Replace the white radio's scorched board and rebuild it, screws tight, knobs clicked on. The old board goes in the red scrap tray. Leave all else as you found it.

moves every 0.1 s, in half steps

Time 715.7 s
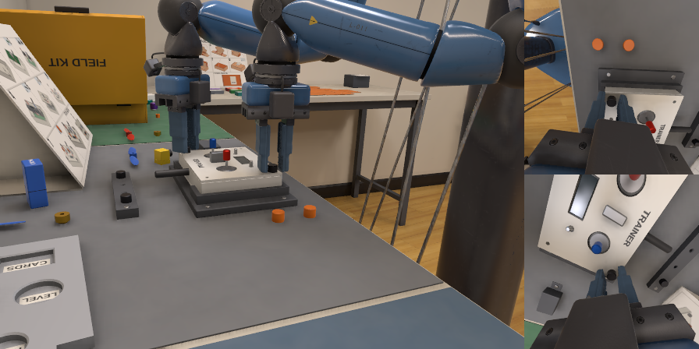C518 R466549432500600500460500408023e535497471 L505549405500600500405500468022e580500380

R500500500500392500500 L500500500500392500500
R500500500500400500500 L500500500500402500500
R500500500500438500500 L500500500500438500500
hold
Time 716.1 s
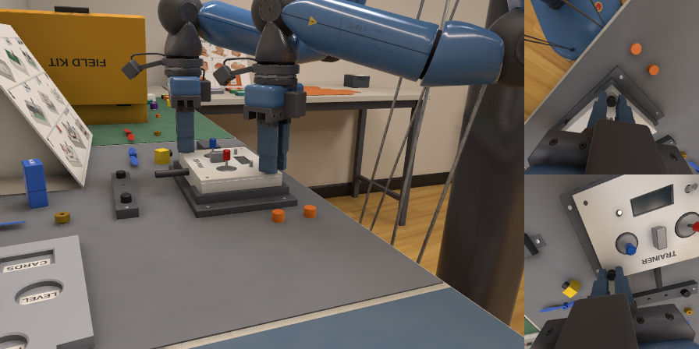C518 R466549432500600501524501403014e535497471 L505549405500600500444500417019e580500380

hold
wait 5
R502500500
hold
hold
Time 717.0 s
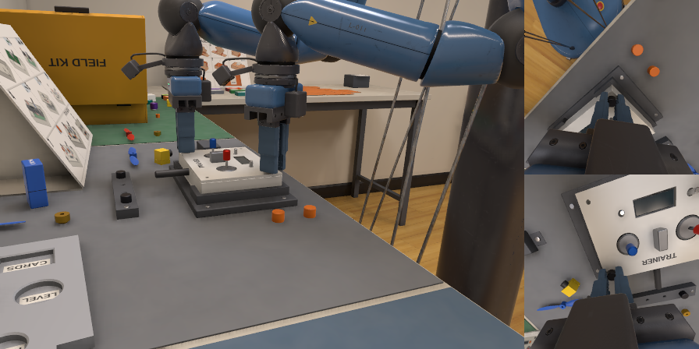C518 R466549432500600500527500404014e535497471 L505549405500600500447500415014e580500380

R502502500500546500500 L500498500500546500500
R502502500500592500500 L500498500500592500500
R500502500500606500500 L500498500500606500500
R500500500500472500500 L500500500500472500500
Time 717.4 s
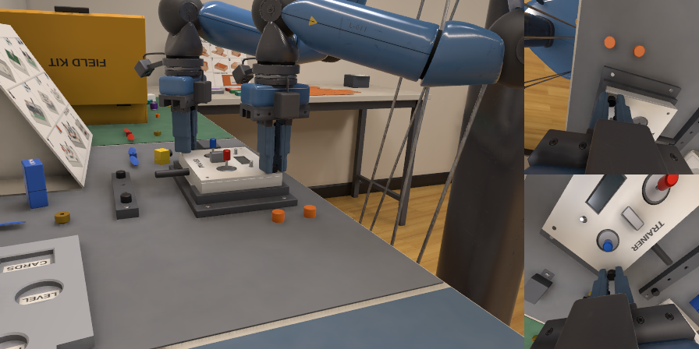C518 R466549432500600500473500404014e535497471 L505549405500600500410500456014e580500380

hold
hold
hold
hold
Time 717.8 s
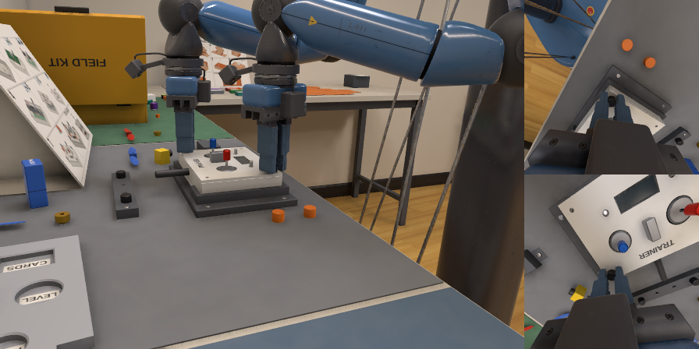C518 R466549432500600500506500400014e535497471 L505549405500600500430500429014e580500380

R500500500500544500500 L500500500500544500500
R500500500500588500500 L500500500500588500500
R500500500500602500500 L500500500500602500500
R500500500500598500500 L500500500500598500500
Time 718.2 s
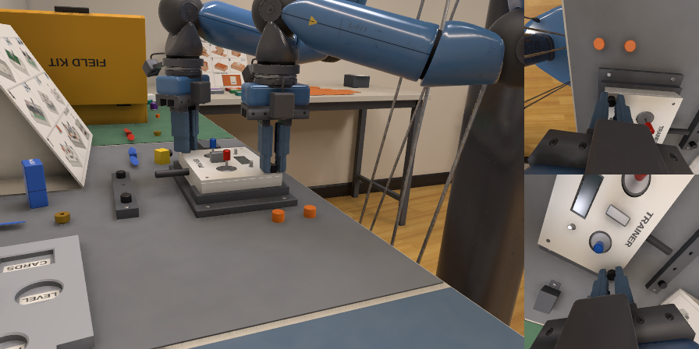C518 R466549432500600500446500416014e535497471 L505549405500600500401500484014e580500380

R500500500500482500500 L500500500500482500500
hold
hold
hold
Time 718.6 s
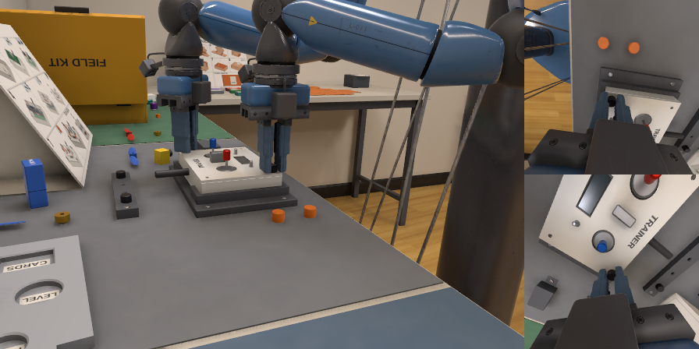C518 R466549432500600500462500408014e535497471 L505549405500600500406500467014e580500380

hold
R500500500500542500500 L500500500500542500500
R500500500500586500500 L500500500500586500500
R500500500500600500500 L500500500500600500500
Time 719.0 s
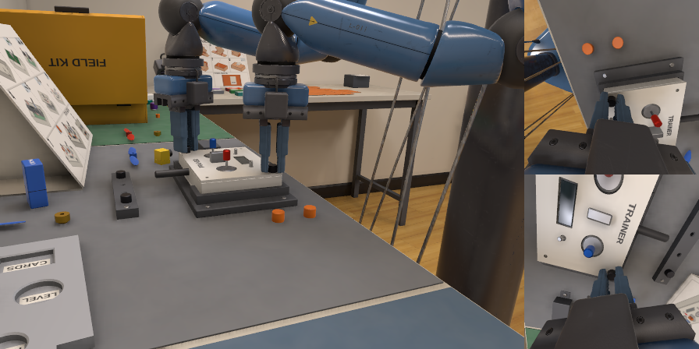C518 R466549432500600500427500431014e535497471 L505549405500600500400500508014e580500380

R500500500500600500500 L500500500500600500500
R500500500500600500500 L500500500500600500500
R500500500500602500500 L500500500500602498500
R500500500500602500500 L500500500500602498500
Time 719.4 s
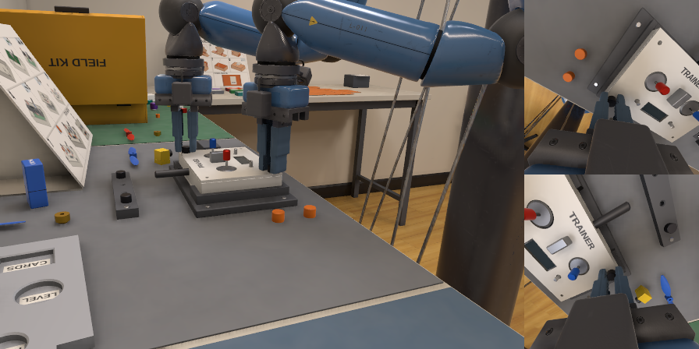C518 R466549432500600500400500502014e535497471 L505549405500600500435500576014e580500380

R500500500500600500500 L500500500500600500500
R500500500500600500500 L500500500500600500500
R500500500500600500500 L500500500498600500500
R500500500500600500500 L500500500498600500500
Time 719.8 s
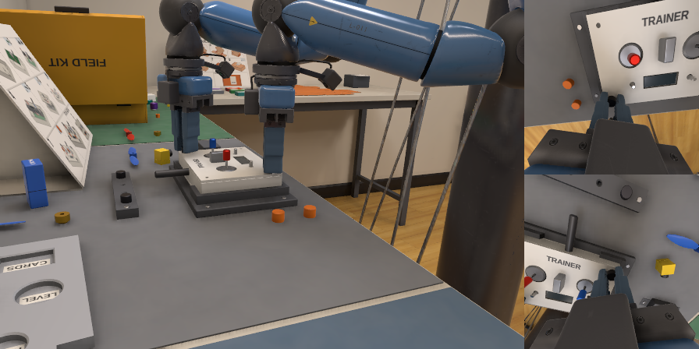C518 R466549432500600500430500571014e535497472 L505549405500600500506500600014e580500380

R500500500500600500500 L500500500500600500500
R500500500500600500500 L500500500498600500500
R500500500500596500500 L500500500498596500500
R498498500500574500500 L502498500500574500500
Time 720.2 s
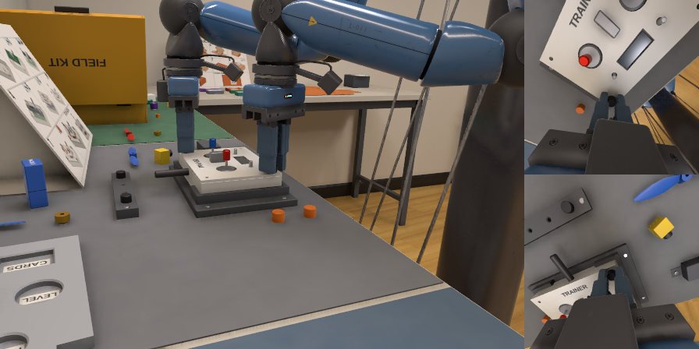C518 R466549432500600500495500600014e535497471 L505549405500600500571500571015e580500380

R500500500500492500500 L500500500500492500500
hold
hold
hold
hold
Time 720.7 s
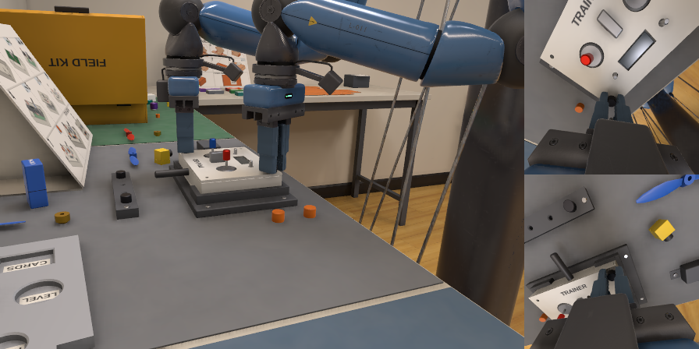C518 R466549432500600500485500599015e535497471 L505549405500600500563500577014e580500380

R502500500500546500500 L500500500500544500500
R502500500500592500500 L500500500500590500500
R500500500500606500500 L500500500500606500500
R500500500500606500500 L500500500500608500500
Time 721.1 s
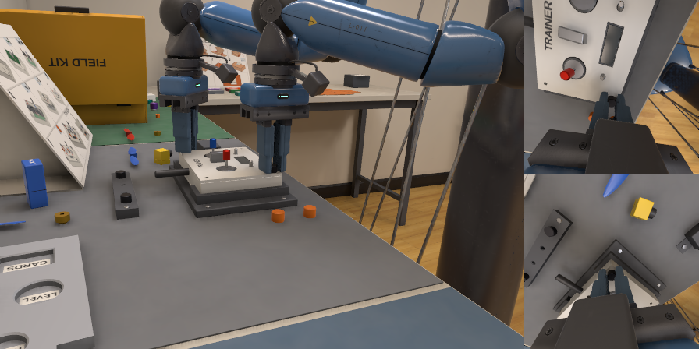C518 R466549432500600500529500596015e535497471 L505549405500600500590500543015e580500380

R500500500500608500500 L500500500500608500500
R500500500500608500500 L500500500500608500500
R500500500500608500500 L500500500500610500500
R500500500500608500500 L500500500500608500500
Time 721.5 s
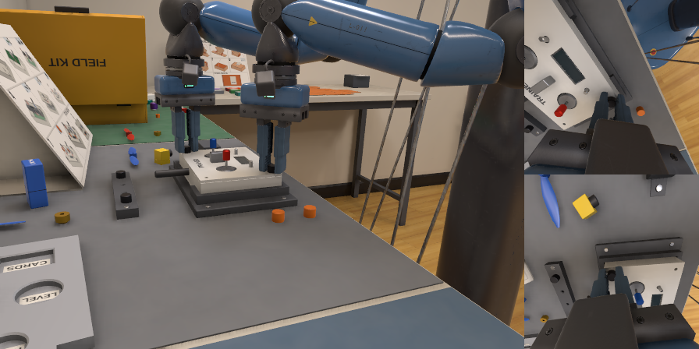C518 R466549432500600500594500535015e535497471 L505549405500600500589500454015e580500380

R498500500500608500500 L500500500500608500500
R498500500500602500510 L500500500500600500510
R498498500500564502500 L498500501500562500500
L498498501500522500500
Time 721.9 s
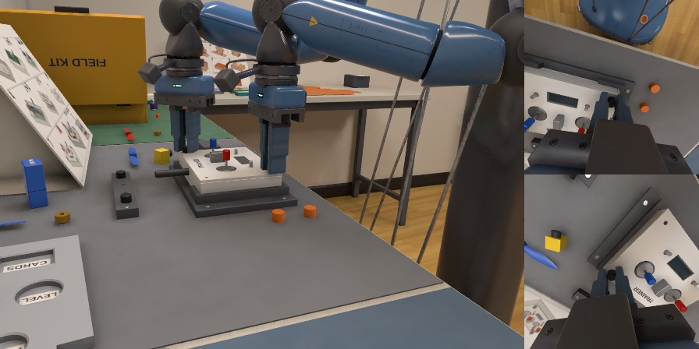C518 R466549432500600500595500469023e535497471 L505549405500600500541500409014e580500380

R500500500
L500500500
hold
hold
hold
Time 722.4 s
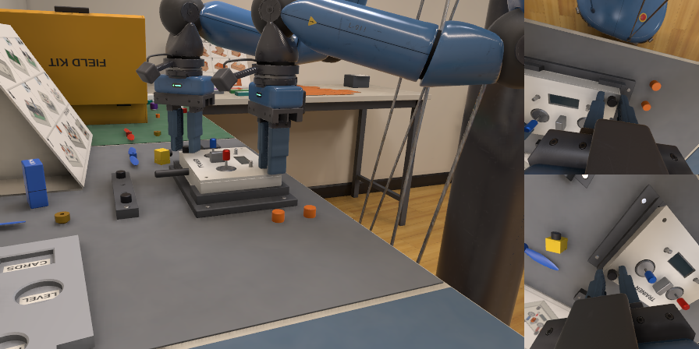C518 R466549432499600500595501468025e535497472 L505549405500600500539500408025e580500380

R500484500
R498468500500498500500
R493466496500488500500
R489474493500472498500
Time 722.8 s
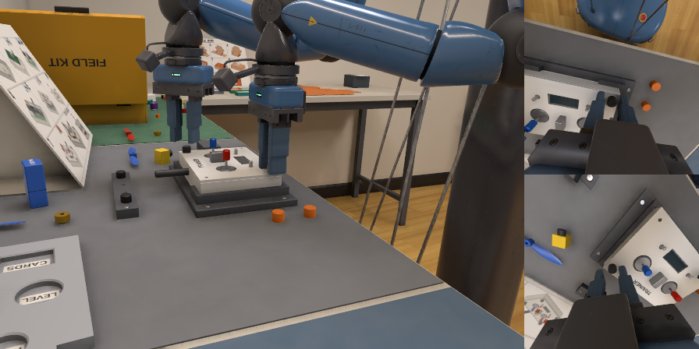C518 R465544432499600500596501472025e534497471 L505549405500600500539500408025e580500380

R486484490500442498500
R484496490500414500500
R480502489500404500500
R480506489500402500500 L500496500
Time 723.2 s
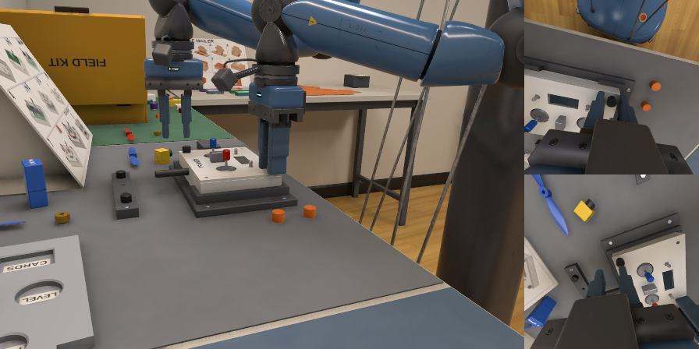C518 R462542430500600500598500520025e530495469 L505549405500600500539500408025e580500380

R478508488500402500500 L500482500
R478510488500400500500 L498464500
R476510488500400500500 L490454498500498500500
R477510486500402500500 L481456495500488500500
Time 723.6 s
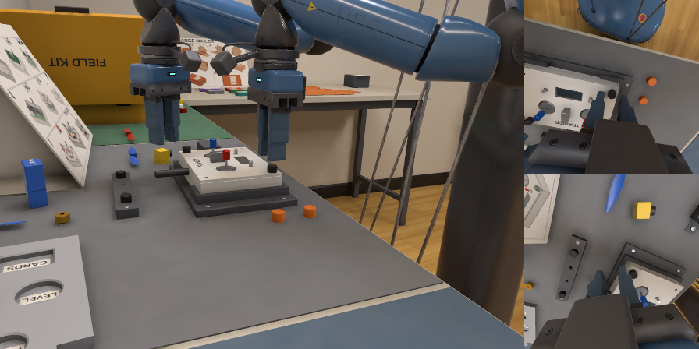C518 R457544427500600500549500587025e526493466 L504542405500600500540500408025e578500381

R477510486500402500500 L467470492500452500500
R476510488500400500500 L458488487500418500500
R476510488500400500500 L448504485500402500500
R478510488500400500500 L440514483500396500500
